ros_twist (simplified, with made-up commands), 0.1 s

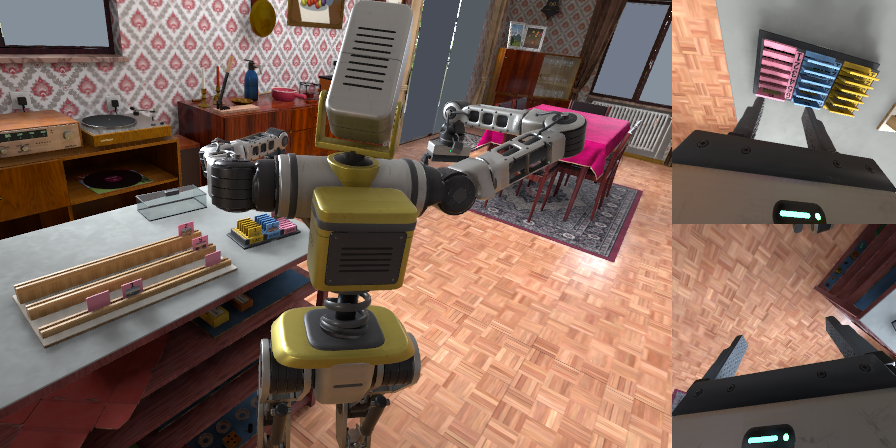R 350 -357 270, 0 0 -100, 0 100 0, 110. L 581 111 105, 1 0 -100, -52 85 0, 53. Base. Camera -728 207 684, 87 -21 -44, -19 -98 10

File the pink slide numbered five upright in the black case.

right_twist: {linear: {x: 0.000, y: 0.000, z: 0.000}, angular: {x: 0.00, y: 0.00, z: 0.00}}
right_gripper: {position: 0.110}
left_twist: {linear: {x: -0.161, y: 0.162, z: 0.042}, angular: {x: 0.00, y: 0.00, z: 0.00}}
left_gripper: {position: 0.062}
cmd_vel: {linear: {x: 0.000, y: 0.000}, angular: {z: 0.00}}
